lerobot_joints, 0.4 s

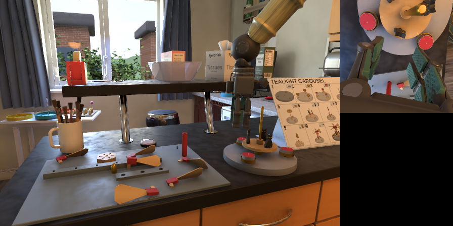R joints 152 33 -4 115 136 40 160, 631 -443 138, 1 0 -100, -59 80 -1, 54. Torso joints 712. Base. Camera 293 205 311, 70 -68 -21, -69 -72 0
{"j1.pos": 152.3, "j2.pos": 32.9, "j3.pos": -4.0, "j4.pos": 114.8, "j5.pos": 135.6, "j6.pos": 39.5, "j7.pos": 159.6, "grip.pos": 48, "t1.pos": 712.1, "forward.pos": 0.0, "left.pos": 0.0, "turn_left.pos": 0.0}

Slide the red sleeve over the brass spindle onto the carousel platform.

{"j1.pos": 143.6, "j2.pos": 30.4, "j3.pos": 7.9, "j4.pos": 107.5, "j5.pos": 135.6, "j6.pos": 43.6, "j7.pos": 151.2, "grip.pos": 50, "t1.pos": 712.1, "forward.pos": 0.1, "left.pos": 0.0, "turn_left.pos": 0.0}
